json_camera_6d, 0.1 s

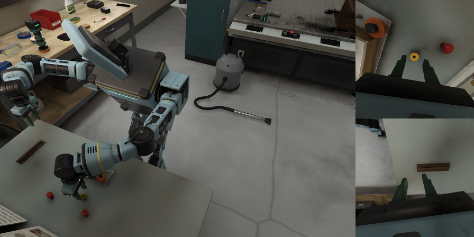R -734 11 1137, -1 71 71, -23 69 -69, 37. L -431 329 990, -1 71 70, -14 69 -71, 42. Base. Camera 994, 1 -71 -71
{"right": {"position": [-0.734, 0.011, 1.137], "rotation": [0.973, 0.170, -0.159, -0.233, 0.688, -0.688], "gripper": 0.037}, "left": {"position": [-0.431, 0.329, 0.990], "rotation": [0.990, 0.107, -0.097, -0.144, 0.692, -0.707], "gripper": 0.042}, "base": [0.000, 0.000, 0.000]}

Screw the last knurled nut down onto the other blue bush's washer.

{"right": {"position": [-0.733, 0.011, 1.136], "rotation": [0.972, 0.174, -0.156, -0.233, 0.689, -0.686], "gripper": 0.037}, "left": {"position": [-0.436, 0.334, 0.991], "rotation": [0.991, 0.105, -0.085, -0.134, 0.690, -0.711], "gripper": 0.042}, "base": [0.000, 0.000, 0.000]}
